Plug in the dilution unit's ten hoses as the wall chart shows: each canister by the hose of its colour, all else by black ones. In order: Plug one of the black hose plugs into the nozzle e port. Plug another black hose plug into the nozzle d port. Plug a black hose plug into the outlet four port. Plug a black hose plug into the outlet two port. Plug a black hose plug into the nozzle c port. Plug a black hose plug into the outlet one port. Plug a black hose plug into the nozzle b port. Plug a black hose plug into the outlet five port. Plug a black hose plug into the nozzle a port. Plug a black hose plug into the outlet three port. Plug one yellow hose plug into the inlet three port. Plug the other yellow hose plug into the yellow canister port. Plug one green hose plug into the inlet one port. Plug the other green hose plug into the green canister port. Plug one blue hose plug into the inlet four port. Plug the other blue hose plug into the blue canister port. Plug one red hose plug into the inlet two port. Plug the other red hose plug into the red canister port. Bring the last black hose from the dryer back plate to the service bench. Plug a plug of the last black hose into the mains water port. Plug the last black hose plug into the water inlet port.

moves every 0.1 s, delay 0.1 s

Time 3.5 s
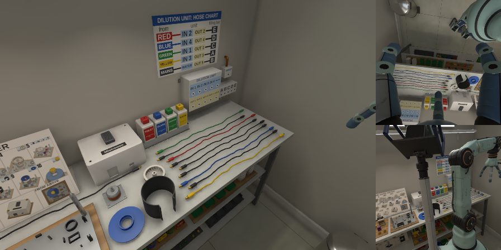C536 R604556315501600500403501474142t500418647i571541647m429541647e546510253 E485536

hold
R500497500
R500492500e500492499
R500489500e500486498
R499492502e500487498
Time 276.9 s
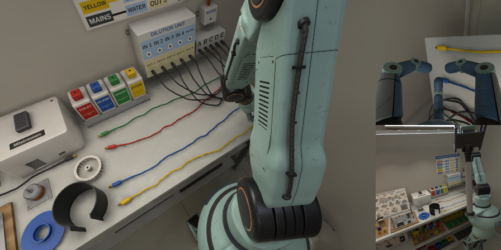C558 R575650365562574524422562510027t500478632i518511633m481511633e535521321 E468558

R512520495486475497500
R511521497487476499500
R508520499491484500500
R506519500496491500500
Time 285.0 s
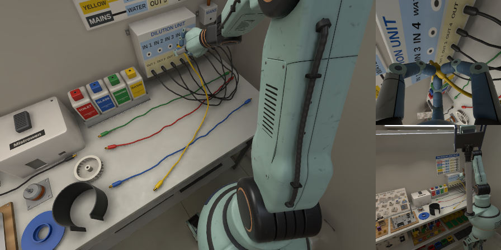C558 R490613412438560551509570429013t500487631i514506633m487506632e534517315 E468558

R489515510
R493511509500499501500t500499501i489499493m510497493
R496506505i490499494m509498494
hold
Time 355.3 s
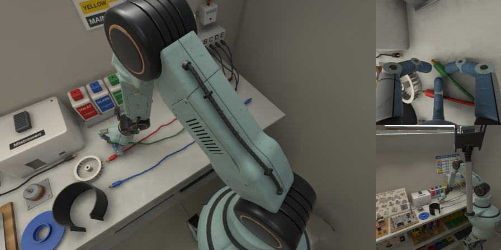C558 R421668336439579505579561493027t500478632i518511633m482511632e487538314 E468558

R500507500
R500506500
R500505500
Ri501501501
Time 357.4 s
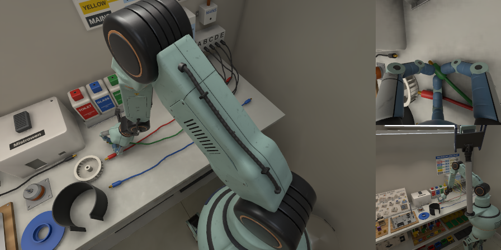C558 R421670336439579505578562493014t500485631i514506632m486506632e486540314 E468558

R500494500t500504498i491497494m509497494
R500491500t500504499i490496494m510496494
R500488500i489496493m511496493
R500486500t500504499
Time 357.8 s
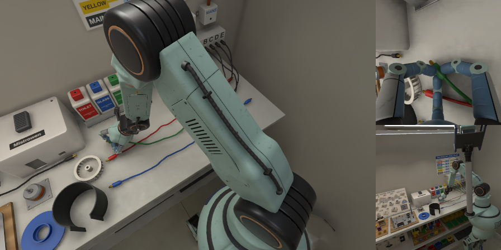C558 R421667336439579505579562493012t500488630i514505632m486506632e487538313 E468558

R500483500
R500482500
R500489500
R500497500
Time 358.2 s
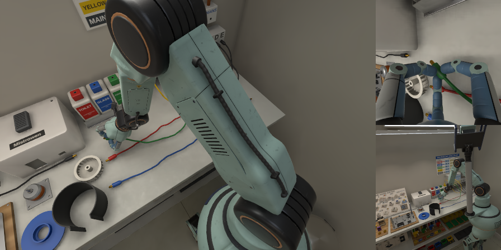C558 R421660336439579506578562493012t500488630i514505633m486506632e490533311 E468558

hold
hold
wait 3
R500486503503493502500
R501472507506485503500
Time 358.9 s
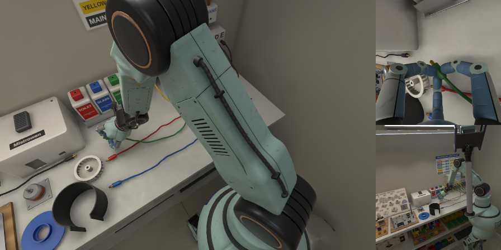C558 R421660336439579505579562493012t500488630i514505633m486506632e491532310 E468558

R502468510507482502500
R501469513508482501500
R501470515509481500500
R501470516510481499500
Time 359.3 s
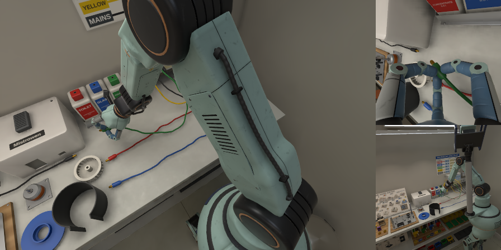C558 R421646340436577498575563519011t500489629i514505633m486506633e498526309 E468558

R501470517511481497500
R501471516512482496500
R501472516513482495500
R501473515514483493500
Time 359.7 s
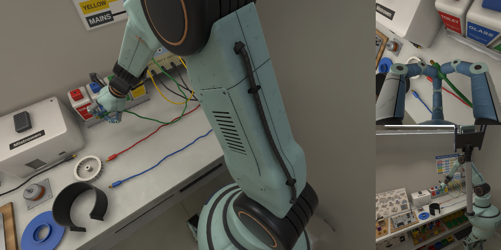C558 R422633347440580494567555550011t500490629i514505633m486505633e503522308 E468558

R501473515515484492500
R501474515515485491500t500501500i488497492m513497492
R500475516516486490500
R500477517516488490500t500500501
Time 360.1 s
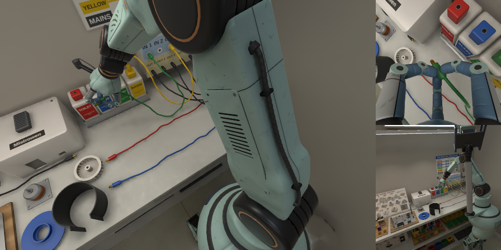C558 R422621354450587498557534575011t500490629i513506633m486505633e505519304 E468558

R500480519516489489500
R499482521517489488500
R499485524518490488500
R499488525518492487500
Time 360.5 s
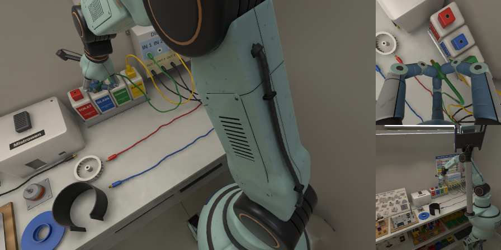C558 R423612363464592513545505589011t500490629i513506633m486505633e504519302 E468558

R499492526518493486500
R499496527518494486500
R498499526517495486500m513498491
R498502526517495486500
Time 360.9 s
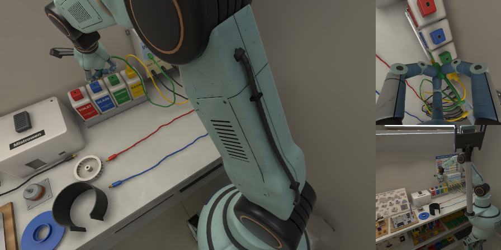C558 R423608375480592535532473591011t500489629i513506633m486505633e499521303 E468558

R498507525517495485500
R499513522517495484500m513498492
R498518517516494485500
R498520510512494487500
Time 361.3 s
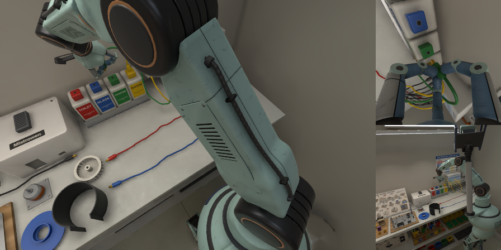C558 R422611388498581558514443581011t500489629i513506633m486505633e489530305 E468558

R500520504507497492500m513499492
R501516501503499497500
R501509500
hold
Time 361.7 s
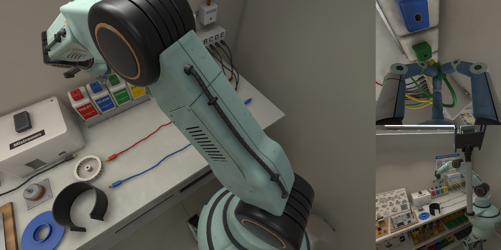C558 R422618390503576565504435576011t500489629i513506633m486505633e486533306 E468558

hold
hold
hold
Rm514499491
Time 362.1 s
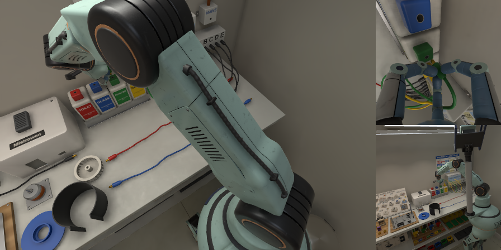C558 R422619390503576565504435576011t500489629i513506633m486505633e486533306 E468558

R500501500500500499500
R500503499500500498500
R500504498499500497500
R500505498499500496500
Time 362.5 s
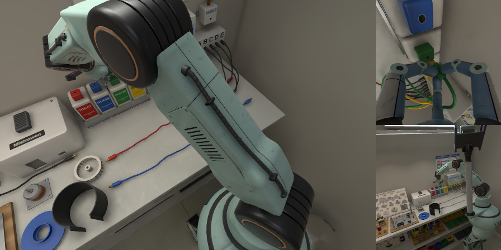C558 R422619390504576565503435576011t500489629i514506633m486505633e485534306 E468558

R500505498500500496500t500500501
R500506499
R500506500500500499500
R500505500
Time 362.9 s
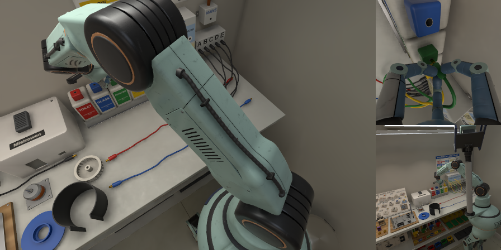C558 R423622389508576565500435576011t500489630i514506633m486505633e484536307 E468558

R500504500
hold
hold
hold
hold
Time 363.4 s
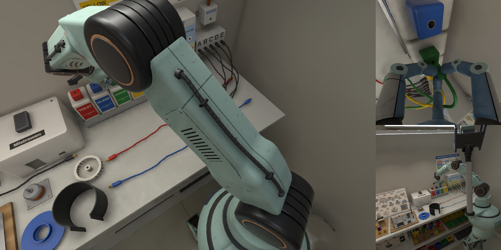C558 R422623389508576565500435576011t500489630i514506633m486506633e483537307 E468558

R500504500
R500506500t500504498i483494488m518497488
R500507500i482494487m518496487
R500507500i482493487
R500506501
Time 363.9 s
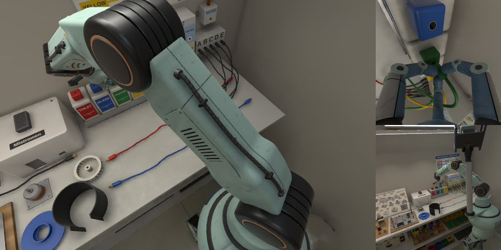C558 R422624389508576565500435576011t500490630i514506633m487507632e483537307 E468558

Ri482493487
R500506500
hold
hold
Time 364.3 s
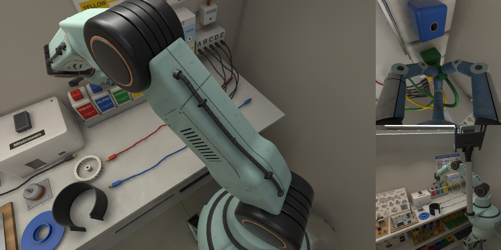C558 R422625389508576565500435576011t500491629i514507633m487507632e482537307 E468558

Ri482493487
Rt500502499i486495490m514495491
Rt500501499i495498497m505498497
Rt500499500i501500500m499500500
Rt500496500i503501500m497502500
Rt500494501i504502500m496502500
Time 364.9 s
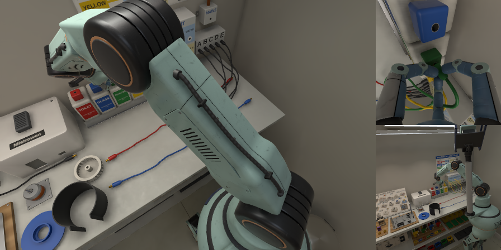C558 R422625389508576565500435576011t500491628i514507633m487507632e482537307 E468558

hold
Rt500498500i501501500m498502500
hold
R500499501499500500500
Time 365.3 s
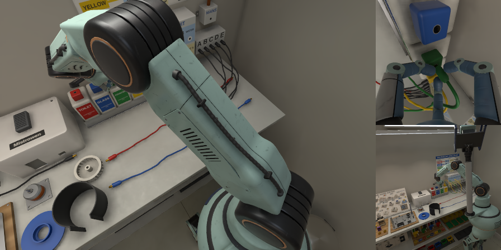C558 R422626389508576565500435576020t500485629i518509633m483509632e482538307 E468558

R501497501493500501500
R501494502486500502500m501500500
R501493502484501502500t500499500
R500493502483501502500t500497502i500501500m501499500
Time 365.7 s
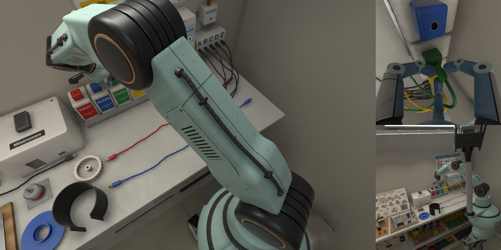C558 R423624389507584554501446584020t500486629i517509633m483510632e484538310 E468558

R500493502483500503500t500496503
R500493502483500503500
R501493502483501502500t500498502
R501493503483501502500
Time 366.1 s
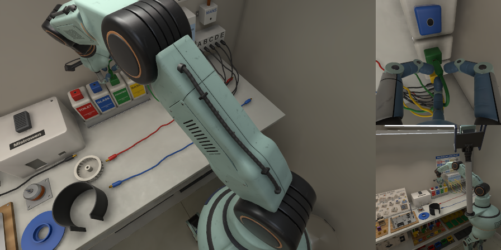C558 R423622389504594534503466594022t500482631i517509633m483510632e485541315 E468558

R500494503483501503500t500499501
R500494502485500503500i499500500
R501496501490500501500
hold
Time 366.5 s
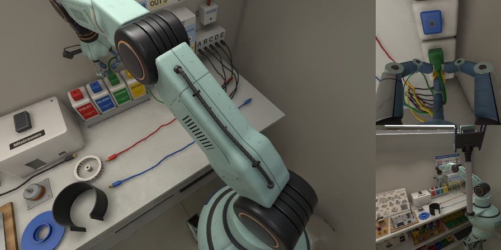C558 R423619390500599510505490599023t500481633i517510633m483509632e485550323 E468558

Rm500501501
hold
Rm499502501
R500501501
